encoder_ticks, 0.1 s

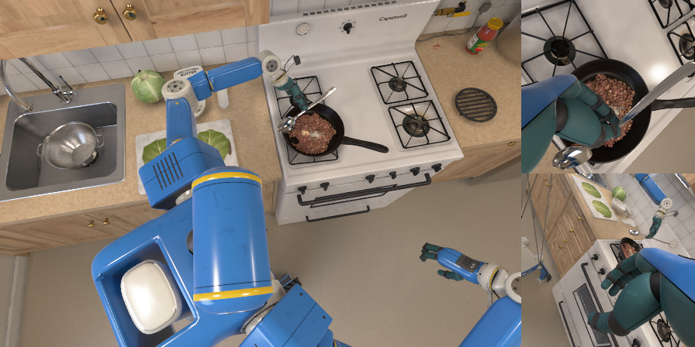R joints 49 68 -26 84 115 -100 -71, 529 -314 1196, 0 0 -100, -17 99 0, 38, tips 15 20 124, 21 74 125, 4 74 125. L joints 22 73 -21 89 105 -65 80, 573 341 1097, 6 -93 -37, -47 -35 81, 0, tips 15 -41 124, 21 -52 125, 3 -53 125. Torso joints 751. Base. Camera 105 -109 2054, 18 31 -93, 85 -53 -1
2602,2823,1750,3009,3354,914,1240,38,15,20,124,21,74,125,4,74,125,2301,2877,1813,3059,3243,1306,2954,0,15,-41,124,21,-52,125,3,-53,125,751,0,0,2048

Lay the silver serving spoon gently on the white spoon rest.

2601,2823,1750,3009,3355,914,1240,38,16,20,124,21,74,125,4,74,125,2371,2851,1774,2954,3260,1173,2844,0,19,-75,105,19,-29,112,5,-42,119,751,0,0,2048
